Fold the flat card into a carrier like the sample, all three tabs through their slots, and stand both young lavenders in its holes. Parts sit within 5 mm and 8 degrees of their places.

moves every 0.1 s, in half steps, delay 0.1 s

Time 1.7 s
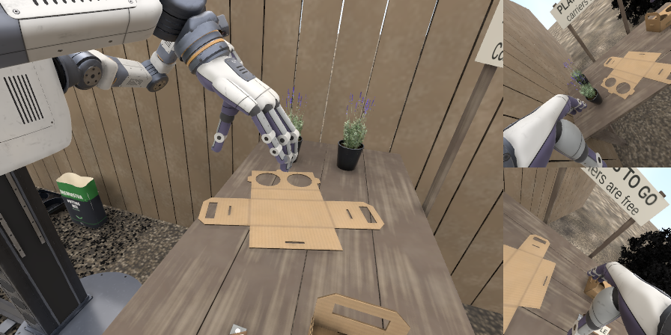C529 R503542334500600500594500467096t515488623i521606624m504606625r487607622l472604602e421506284 L478536470500600500406500533096t515512623i521394624m504394625r487393622l472396602e405544509

hold
Lm500502500
Li498500500m500519499r500511501l500502501
Li496500500m500544485r500542494l502524507
Li495500500m501555462r502563467l506554496
Lm502541456r503551448l507561468
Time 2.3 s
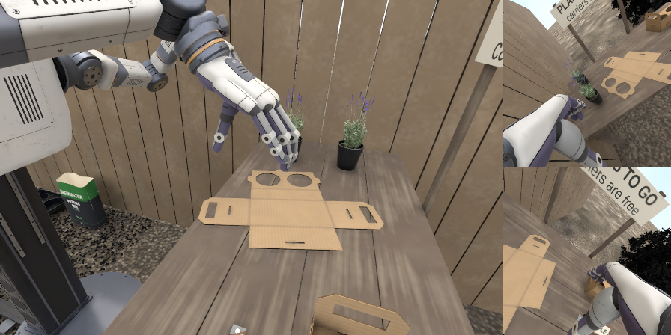C529 R503542334500600500594500467096t515488623i521606624m504606625r487607622l472604602e421506284 L478536470500600500406500533086t515512623i518395624m504428617r487423620l473411608e405544509

Li498500500m502518469l505539455
Lm501504487l501511465
Lm500501494l500499484
Lm500500495r500499495l500499494
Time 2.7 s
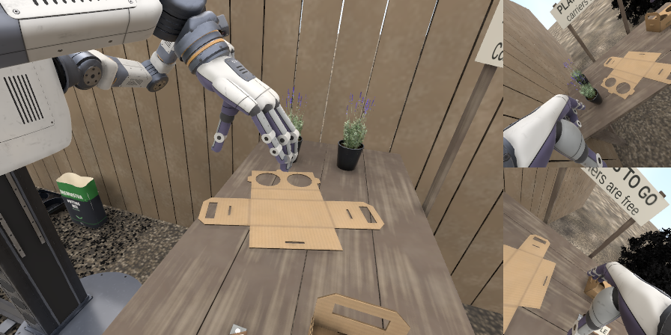C529 R503542334500600500594500467096t515488623i521606624m504606625r487607622l472604602e421506284 L478536470500600500406500533072t515512623i516395624m506456578r490461571l478462564e405544509

R500494500 L500494500l501500497
R500482500e500482500 L500482500e500482500
R500468500e500468500 L500468500e498468499
R500466500e500464500 L500466500e498464499
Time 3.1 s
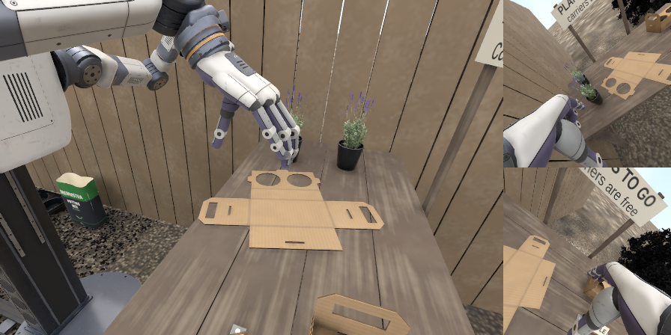C529 R503540334500600500594500467096t515488623i521606624m504606625r487607622l472604602e421505284 L478533470500600500406500533072t515512623i515394624m506456574r490460567l479461560e405542509

R498478499e500476500 L498478499e498478499
R500492500 L500492500
hold
hold
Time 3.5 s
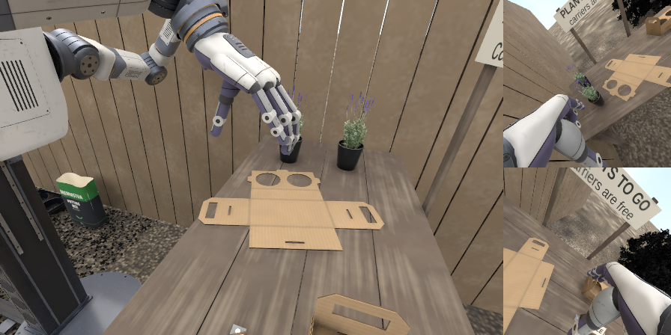C529 R503536334500600500594500467096t515488623i521606624m504606625r487607622l472604602e421499284 L478529470500600500406500533072t515512623i515394624m506456574r490460566l479461560e405537509

hold
hold
B502500496
B509500484
B520500467
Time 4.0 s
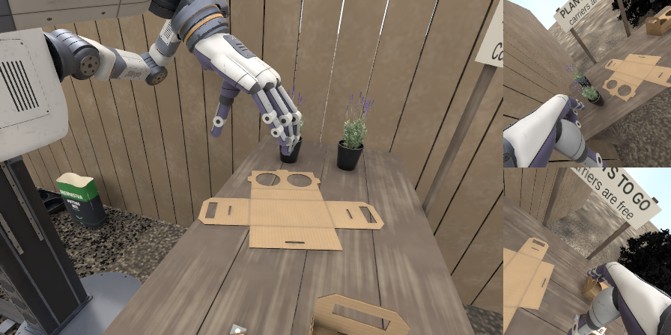C529 R503536334500600500594500467096t515488623i521606624m504606625r487607622l472604602e421500284 L478529469500600500406500533072t515512623i515394624m506456574r490460566l479461560e406537509

B530501451
B535502441
B537503437
B535505440
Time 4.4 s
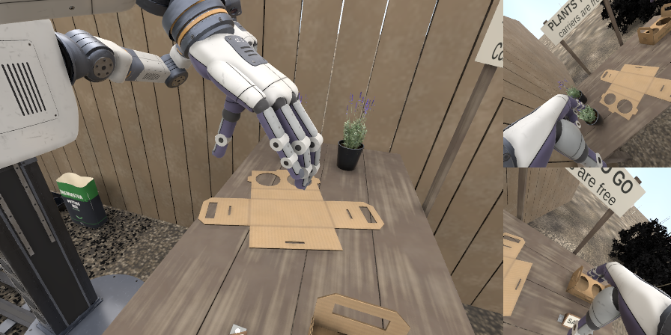C529 R506536310500600500589500454096t515488623i521606624m504606625r487607622l472604602e418500271 L500530448500600500411500546072t515512623i515394624m506456574r490460566l479461560e433537497

B530506449
B520505465
B510502482
hold
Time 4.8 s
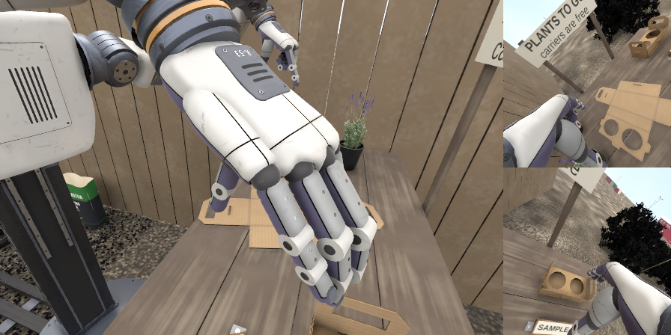C529 R507536283500600500581500441096t515488623i521606624m504606625r487607622l472604602e413500259 L522530420499600500419499559072t515512623i515394624m506456574r490460566l479461560e463537480

hold
hold
hold
hold
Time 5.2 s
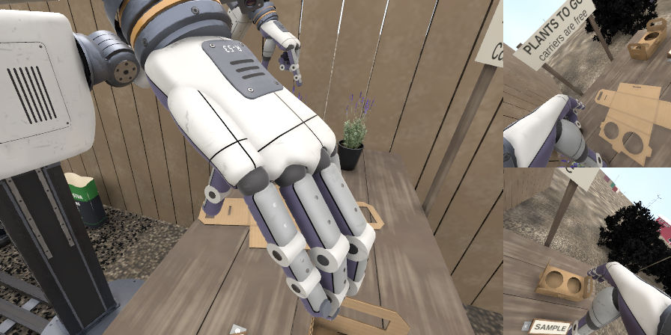C529 R506535283500600500580500441096t515488623i521606624m504606625r487607622l472604602e413500259 L522529420500600500420500559072t515512623i515394624m506456574r490460566l479461560e464537479

hold
hold
hold
hold
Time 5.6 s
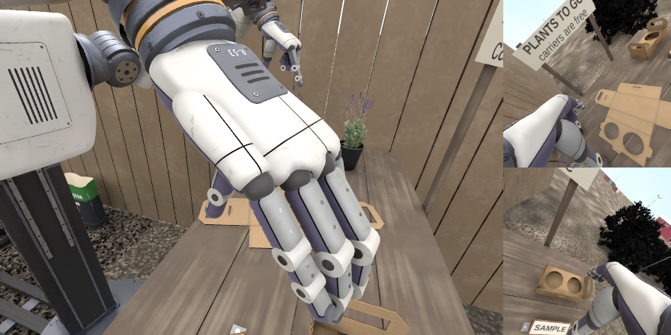C529 R506536283500600500580500440096t515488623i521606624m504606625r487607622l472604602e413500259 L522529419500600500420500559072t515512623i515394624m506456574r490460566l479461560e464537479

hold
hold
R500502504503500499500
R502506516509500499500
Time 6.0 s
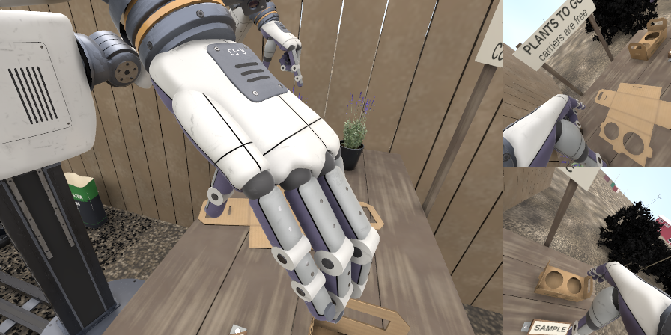C529 R506536283500600500580500440096t515488623i521606624m504606625r487607622l472604602e413500259 L523529419500600500420500559072t515512623i515394624m506456574r490460566l479461560e464537479

R503512529518500498500
R506516545527502496500e501510498
R504520560536504495500e503510499
R505520575546504497500e504520500
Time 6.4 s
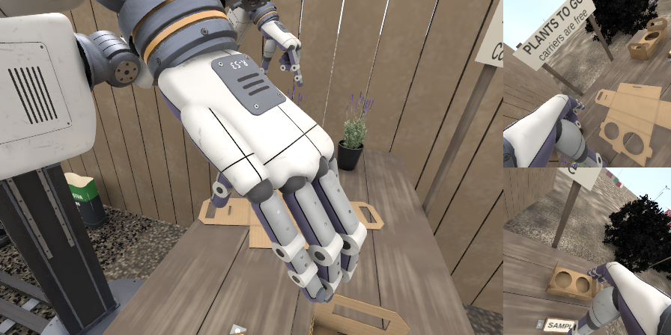C529 R507538289502599512580506441096t515488623i521606624m504606625r487607622l472604602e413502259 L523529419500600500420500559072t515512623i515394624m506456574r490460566l479461560e464537479

R504518588557506497500e505526498
R502512598565510498500e502532494
R498502609574514504500e505536498
R494490614583516507500e503538497
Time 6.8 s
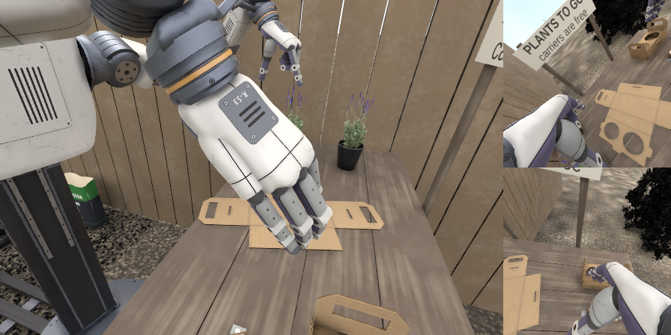C529 R508541308505587548578527443096t515488623i521606624m504606625r487607622l472604602e414506258 L523529419500600500420500559072t515512623i515394624m506456574r490460566l479461560e464537479

R493476616590520512500e504542500
R491458610598522519500e504548500
R491442604605526529500e501550498
R494426586612528538500e502550501
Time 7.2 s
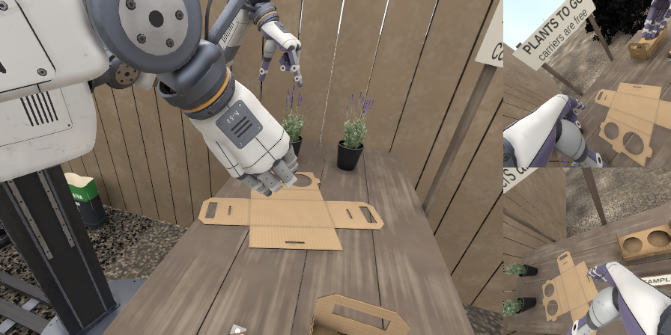C529 R507535333509543590566565462096t515488623i521606624m504606625r487607622l472604602e415515258 L522530419500600500420500559072t515512623i515394624m506456574r490460566l479461560e464538479

R496418565616528548500e499560502
R500410543621526559500e497564503
R509412516622524568500e496562505
R517418490623522575500e493564506
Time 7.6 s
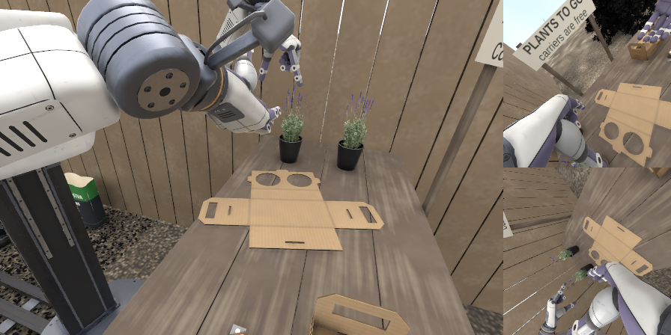C529 R507515348528469591536591520096t515488623i521606624m504606625r487607622l472604602e415526258 L522530419500600500420500559072t515512623i515394624m506456574r490460566l479461560e464537479

R524432467626518584500e491566507
R529454449626510589500e488564508
R533478438629506592500e489566513
R534498440628502594500e490558513
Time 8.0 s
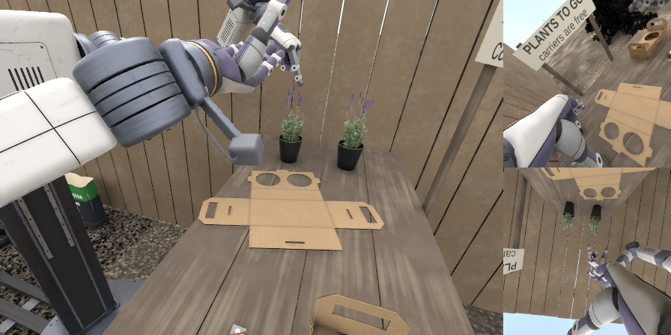C529 R514499339574440530494539592096t515488623i521606624m504606625r487607622l472604602e412542260 L522529419500600500420500559072t515512623i515394624m506456574r490460566l479461560e464537479

R530510458620498593500
R522512487608494590500
R509510521593492584500
R495510552574494579500e525472514
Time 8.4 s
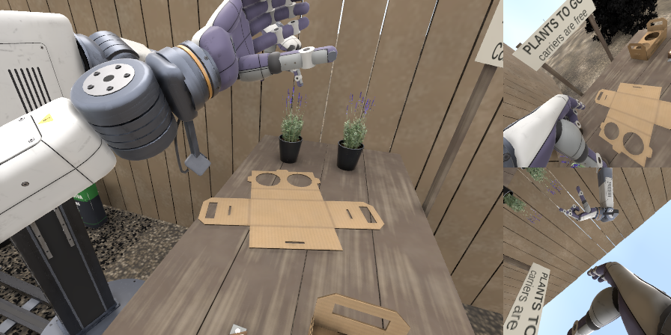C529 R520502330599483500493461592096t515488623i521606624m504606625r487607622l472604602e412546262 L523529419500600500420500559072t515512623i515394624m506456574r490460566l479461560e464537479

R481516570559494575500e529456514
R470526576548496573500e529448514
R459536576540498572500e525450512
R449544568530502570500e526452517
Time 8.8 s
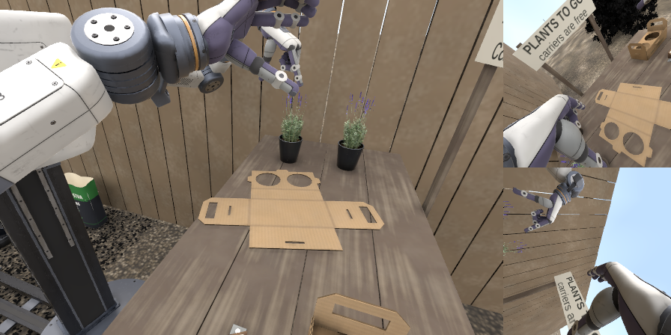C529 R517508343593537509523427564096t515488623i521606624m504606625r487607622l472604602e418539265 L523529419500600500420500559072t515512623i515394624m506456574r490460566l479461560e464537479

R440552564524504570500e522456515
R433554555517508565500e517454511
R428554547512510563500e515454510
R428554536505512558500e515458512
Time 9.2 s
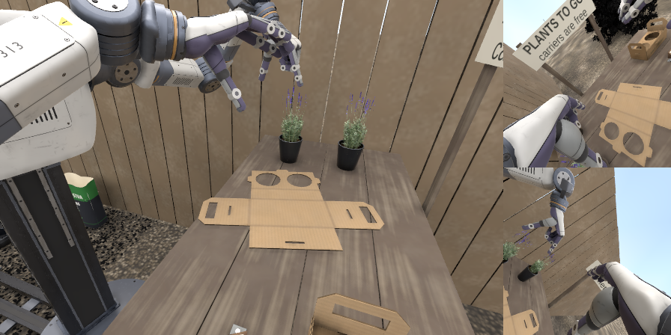C529 R502521358562577517563439548096t515488623i521606624m504606625r487607622l472604602e423527269 L523529419500600500420500559072t515512623i515394624m506456574r490460566l479461560e464537479

R430552526501512552500e514466514
R431546516497512546500e510464513
R434542510493512540500e509468510
R441532507491512533500e510470513
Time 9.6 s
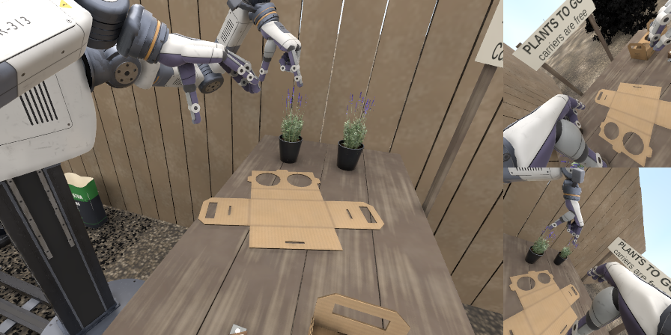C529 R488531363534593514583463542096t515488623i521606624m504606625r487607622l472604602e425522271 L523530419500600500420500559072t515512623i515394624m506456574r490460566l479461560e464537479

R448532501491512529500e507480514
R460520499493510523500e505480509
R467520497493508517500e504488506
R477512497496506511500e503490508
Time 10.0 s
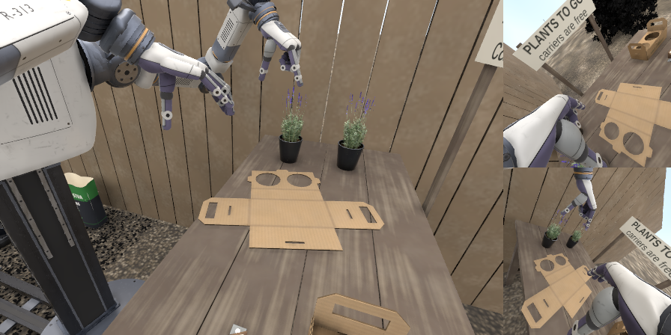C529 R476538363515599506592483536096t515488623i521606624m504606625r487607622l472604602e426517273 L523529419500600500420500559072t515512623i515394624m506456574r490460566l479461560e464537479

R486508499497504507500
hold
hold
hold
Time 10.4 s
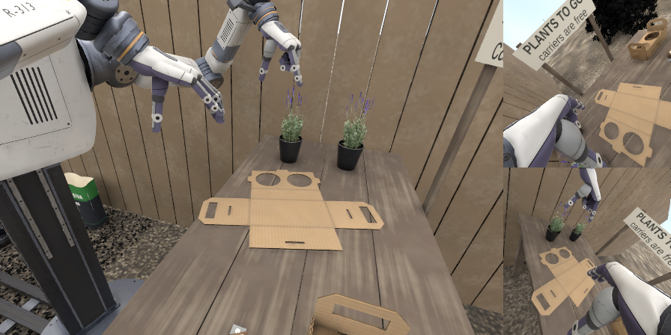C529 R472540363510599504594490533096t515488623i521606624m504606625r487607622l472604602e427516274 L523529419500600500420500559072t515512623i515394624m506456574r490460566l479461560e464537479

hold
L505540498500488500500t500490502i500510502
L510582496500478500500t500488501i500511501
L513600494500472500500t500487501i500513501
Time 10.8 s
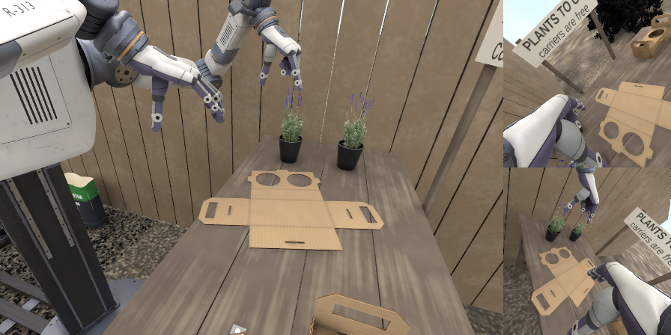C529 R472540363510599504594490534096t515488623i521606624m504606625r487607622l472604602e427516274 L523535419500600500416500555064t515507624i515401625m506456574r490460566l479461560e463539479

L513598494500472500500t500491497i500512492
L514600493500472500500t500490492i500513486e462530509
L514600493501472498500t500487483i500511483e464522509
L513598494501472498500i501509489
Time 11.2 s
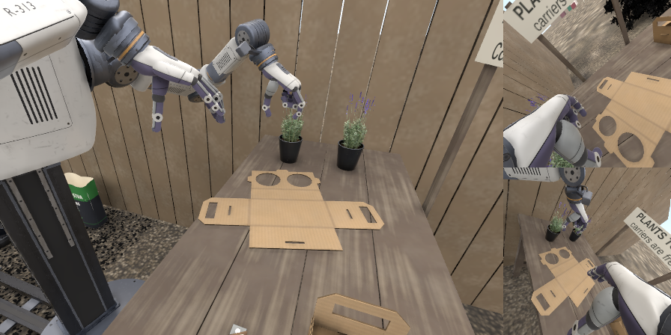C529 R472540363510599504594490534096t515488623i521606624m504606625r487607622l472604602e427516274 L526556418499600500407499537039t516492620i516419615m506456574r490460566l479461560e456547480

L513596494500472500500t501490490i501503496
L513598494498472499500t500497496i500503499
L513598494500472500500t500497499i500502500
L511590494500476500500t500499499
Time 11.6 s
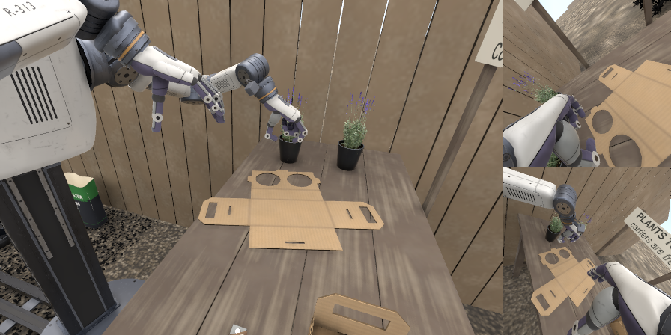C529 R472540363510599504594490534096t515488623i521606624m504606625r487607622l472604602e427516274 L529577417500600500401500517026t516482607i516425608m506456574r490460566l479461560e451551480

L510580496501478498500t501495499i501505499m500500498r500500498l500499498e503502499
L508556497501484498500t500499500i500502500m500501500r500500499l500500499
L505530498500490500500t500496499i501505498m500500498r500500498l500500498
L503510499t500501500i500498500m500500501r500500501l500500501
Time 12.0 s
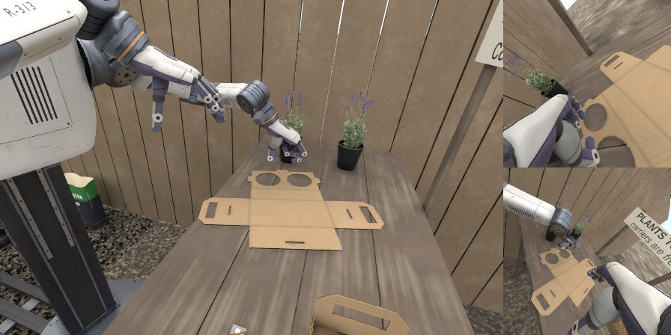C529 R472540363510599504594490534096t515488623i521606624m504606625r487607622l472604602e427516274 L531591416500600501400500503021t516479606i517429607m506457573r490460565l479461559e452551480

Ll500500501
hold
L500500500m500500501
hold
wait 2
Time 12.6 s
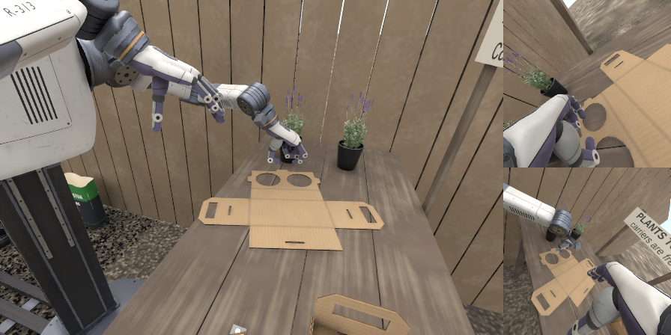C529 R472540363510599504594490534096t515488623i521606624m504606625r487607622l472604602e427516274 L531592416500600500400500502023t517479606i517427607m506457574r490460566l479461560e452552480

L500524500
L497550501
L497558501
L498552499
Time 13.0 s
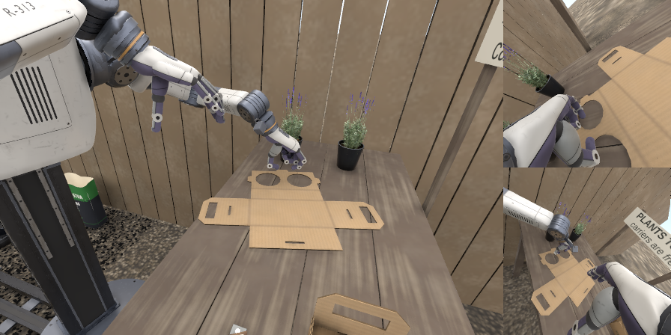C529 R472540363510599504594490534096t515488623i521606624m504606625r487607622l472604602e427516274 L531598416500600500400500502023t517479606i517427607m506457574r490460566l479461560e451553479

L500540500
L500530500
L500520500
L500516500
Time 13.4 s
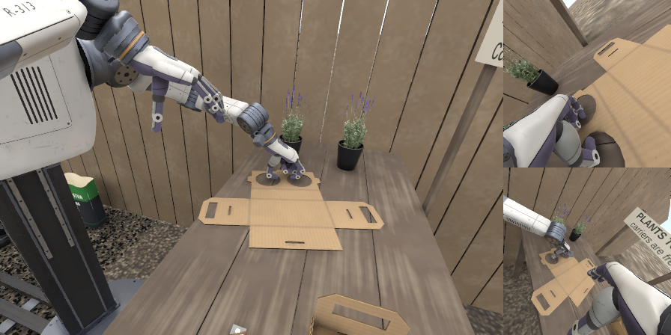C529 R472540363510599504594490534096t515488623i521606624m504606625r487607622l472604602e427516274 L530607416500600500400500502023t517479606i517427607m506457574r490460566l479461560e450556478

L500508500
hold
Li499499501
Li499499502
Lt500501501
Lt500495500i500504501
hold
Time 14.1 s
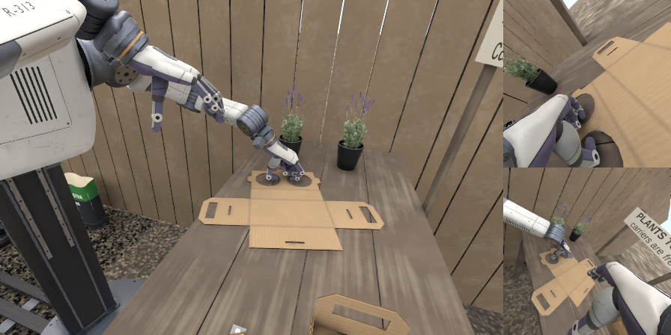C529 R472540363510599504594489534096t515488623i521606624m504606625r487607622l472604602e427516274 L531607416500600500400500502023t516480606i517428607m506457574r490460566l479461560e450557478

Lt501495500i501505500
Li501505500
hold
Lt500503501i500504501
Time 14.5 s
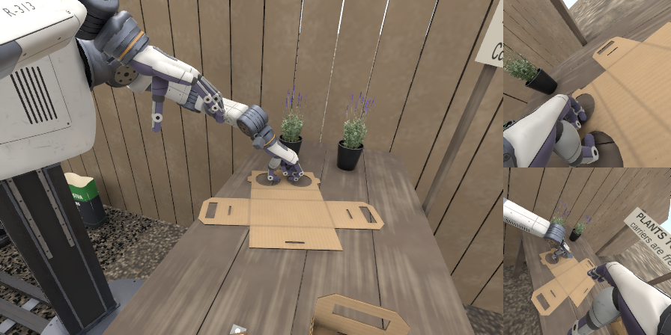C529 R472540363510599504594490534096t515488623i521606624m504606625r487607622l472604602e427516274 L531607416500600500400500502014t517474606i518433607m506457574r490460566l479461560e450557478

Li500504501
Li500504501
Li500504500
Lt500502500i500505500
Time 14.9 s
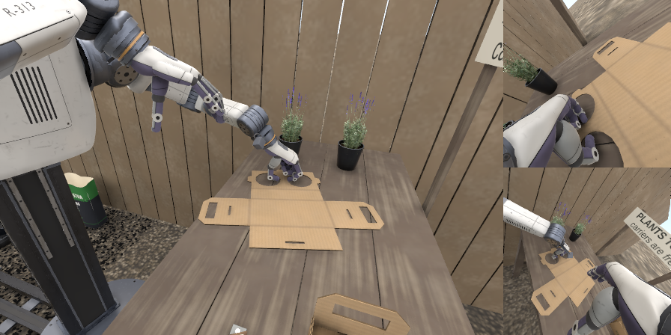C529 R472540363510599504594490534096t515488623i521606624m504606625r487607622l472604602e427516274 L531607415500600500400500502014t517476606i518437607m506457574r490460566l479461560e450556478

hold
Li500504501
Li500504501
Li500504500
L497506501i501505500
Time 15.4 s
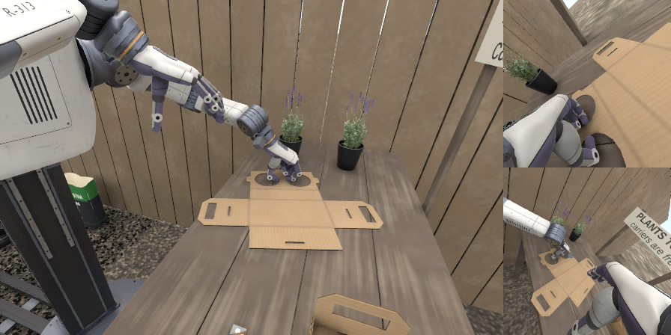C529 R472540363510599504594490534096t515488623i521606624m504606625r487607622l472604602e427516274 L531607415500600500400500502014t517478606i518442608m506457574r490460566l479461560e450556478

Li501505500
hold
Lt500498500i500501500
Lt500494499i500503498m500500498r500500498l500500498
Lt500490497i501507496m500500497r500500497
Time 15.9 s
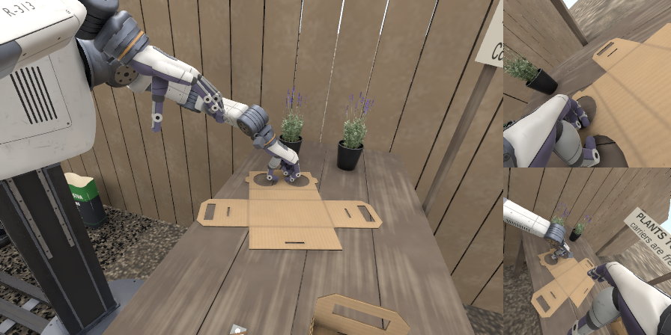C529 R472540363510599504594490534096t515488623i521606624m504606625r487607622l472604602e427516274 L531607416500600500400500502012t517478607i519446608m506457574r490460566l479461560e450556478

Lt501490497i502509495m500500497l501500497
Lt501492496m500500497r500500497
L502506501i502511493m500500497r500500497l501499497
L502502501t499495496m500500497
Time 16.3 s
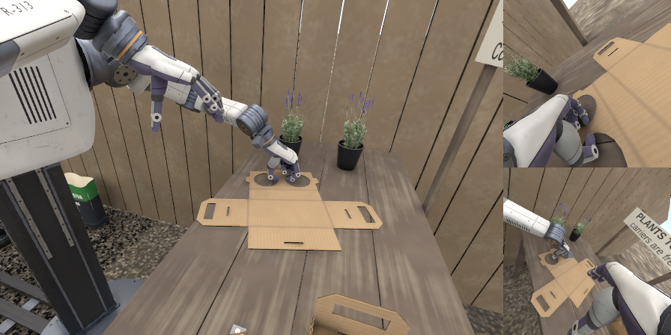C529 R472540363510599504594489534096t515488623i521606624m504606625r487607622l472604602e427516274 L530607416500600500400500502009t518473608i521442609m506456571r490460563l479461557e450556478

L512500492500510500500m500500497r500500497l500500498e514486501
L526500478500524500500m500500497l500500498e532472500
L534500468500534500500m500500497r500500497l500500498
L534500468500536500500t499497496i499511494m500500497l500499498
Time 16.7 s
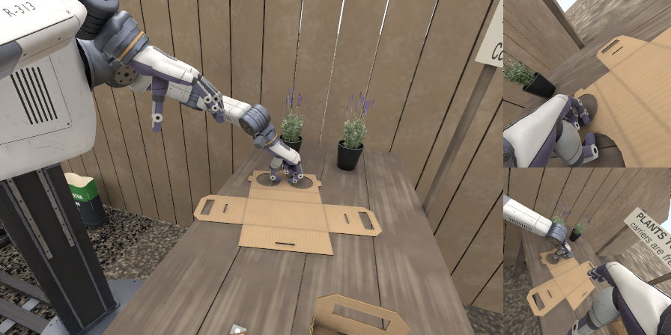C529 R472540363510599504594490534096t515488623i521606624m504606625r487607622l472604602e427516274 L533607414500600500400500510009t518473608i521442609m506456567r491460560l479460554e453554478

L527500470500536500500t500498496i499510494m500500497r499499498
L521500474500538500500t500501497i500507496m500499498l500499499
L516500476500538500500t500499498i502508496l500499499
L511500477498538499500t499497498i502508496m500499499r500499499
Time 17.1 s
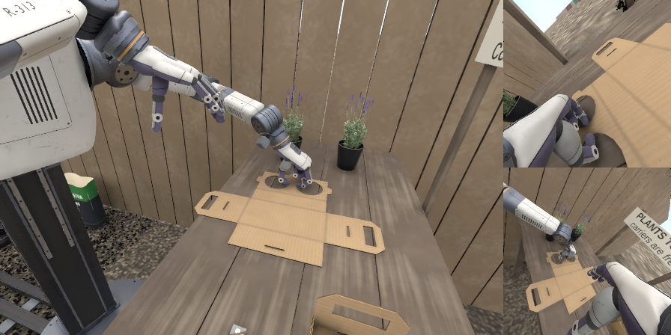C529 R472540363510599504594490534096t515488623i521606624m504606625r487607622l472604602e427516274 L539607407500600501408499539011t518475607i519444608m506456563r490459557l478459552e463544477

L507500477498536499500
L504500478500536500500t499495497i501509495r500498499
L502500479500536500500
L501500481500538500500
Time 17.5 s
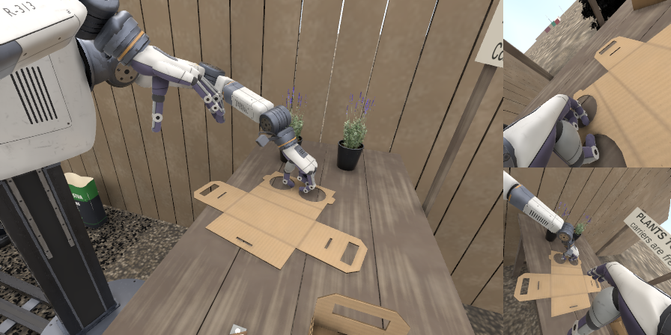C529 R472540363510599504594490534096t515488623i521606624m504606625r487607622l472604602e427516274 L540607403500600500419500559011t518475608i519444609m506455563r490458556l478458551e467539476

L498500482500538500500
L496500483500536500500
L493500484500536500500
L491500486500538500500t499499498i501507496
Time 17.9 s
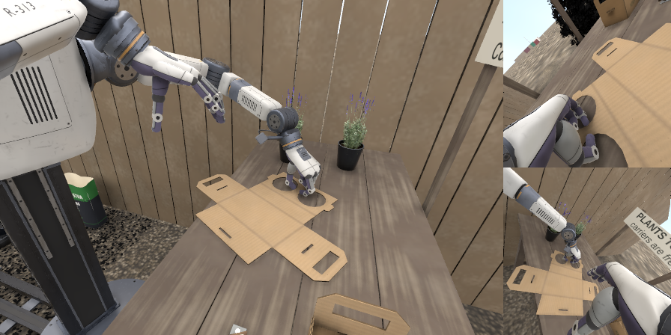C529 R472540363510599504594490534096t515488623i521606624m504606625r487607622l472604602e427516274 L540607399500600501438500578011t518475608i519443609m506455562r490457556l478458551e471537474

L489500485500538500500
L489500485500538500500m500500501
L487500484500538500500i501506497
L487500484498538499500
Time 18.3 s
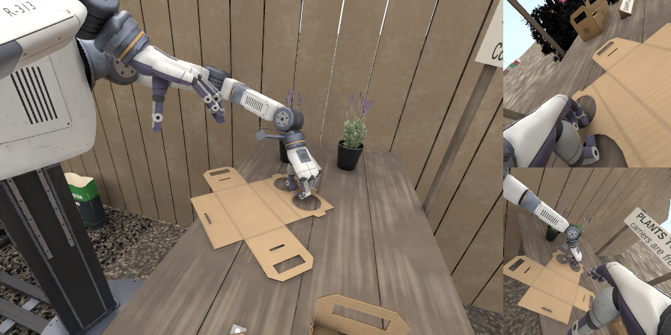C529 R472540363510599504594490534096t515488623i521606624m504606625r487607622l472604602e427516274 L538607395500600501464499593011t518476607i518444608m506455563r490457556l478458551e472544471

L485500488500538500500
L484500487500538500500
L484500487500536500500
L481502488500538500500
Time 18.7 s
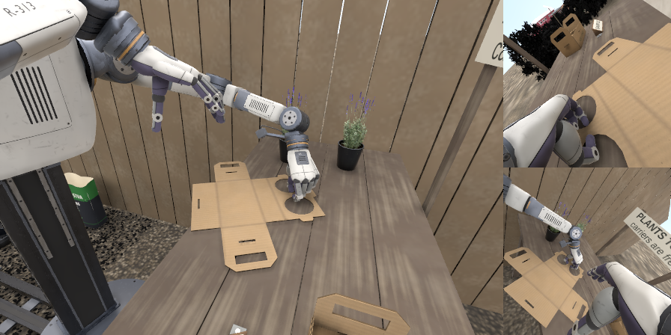C529 R472540363510599504594490534096t515488623i521606624m504606625r487607622l472604602e427516274 L535607393500600500487500599011t518476607i518444609m506455563r490457556l478458551e473548468

L483500489500538500500
L481500488500536500500
L479500487502534501500
L480500490502532501500
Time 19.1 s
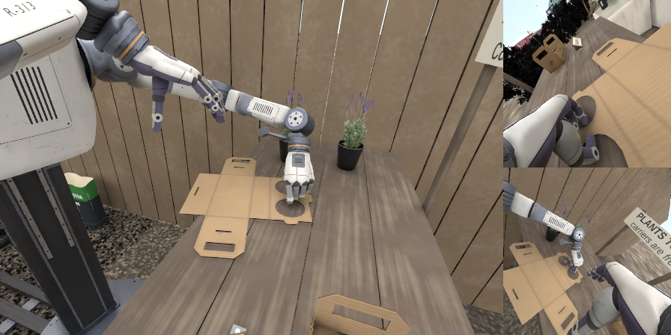C529 R472540363510599504594490534096t515488623i521606624m504606625r487607622l472604602e427516274 L531607390500600500514500599011t518476607i518444609m506455563r490457556l478458551e475552464

L485500494499526502500
L491500496499516502500t498497498i502506496
R500500500 L496500499500508500500
L498500499
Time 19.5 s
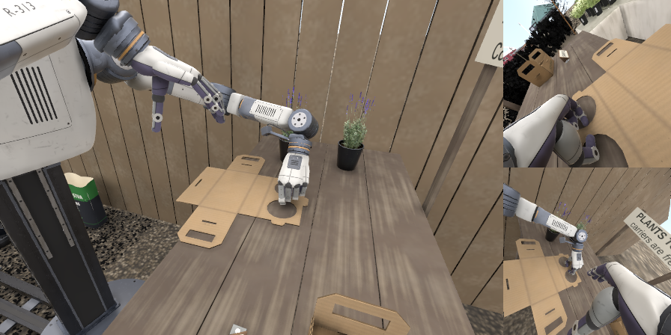C529 R472540363510599504594490534096t515488623i521606624m504606625r487607622l472604602e427516274 L528607388500600500532500595011t518476607i519444609m506455563r490457556l478458551e477554461

Li500507496m500500499
hold
Lt499498498i500506496
Lt500497498
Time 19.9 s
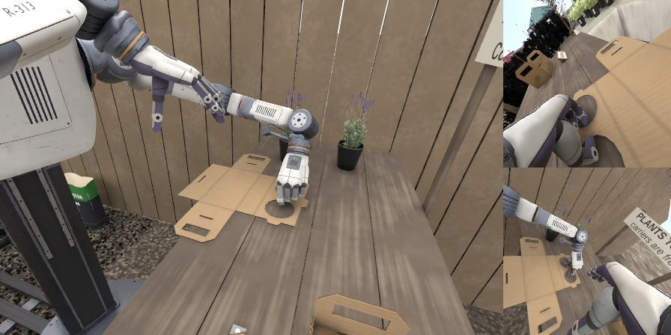C529 R472540363510599504594490534096t515488623i521606624m504606625r487607622l472604602e427516274 L528607388500600500533500594011t516475607i518444609m506455563r490457556l478458551e477554461

Lt500498498
Lm500500501
L498500493500496500500
L494500487500492500500
hold
L497500497500496500500t500497498
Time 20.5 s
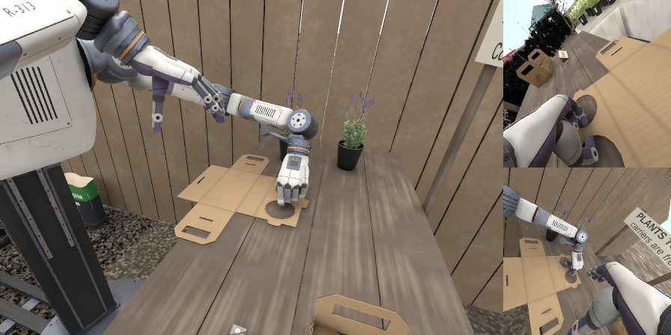C529 R472540363510599504594490534096t515488623i521606624m504606625r487607622l472604602e427516273 L527607387500600500531500595011t516476607i518444608m506455563r490457556l478458551e477554461

Li502507496
hold
Lt500498498i501506496m500500499
Lt499498498
